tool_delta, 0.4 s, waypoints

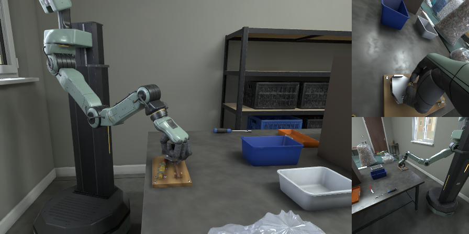R -2 331 754, -8 99 7, 85 10 -52, 5, tips 22 39 128, 24 74 130, 8 53 85, -13 50 76. Base. Camera 361, 0 22 98, 100 -1 0

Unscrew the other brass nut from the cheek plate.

R500498500500499574499t501500501i500500500m500500504r500499503 B500500500
